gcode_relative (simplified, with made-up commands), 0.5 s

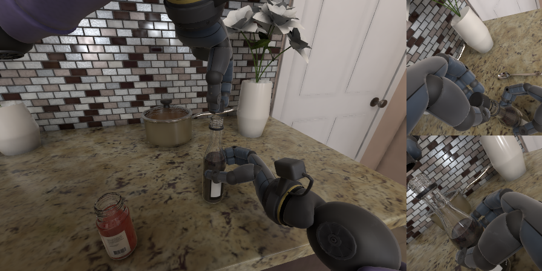R 465 163 83, -14 97 -22, 99 14 0, 39, tips 17 10 106, 26 65 106, 7 65 106. L 464 167 211, 0 0 -100, -97 -26 0, 19, tips 17 -19 106, 26 -53 107, 7 -53 107. Camera 224 49 275, 77 47 -43, 52 -86 0

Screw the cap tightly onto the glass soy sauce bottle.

T1 G91 G1 X0.0 Y-0.1 Z0.0 A0.0 B0.0 C0.0 S25.0
T2 G91 G1 X1.3 Y-1.3 Z-9.8 A0.0 B0.0 C0.0 S4.1
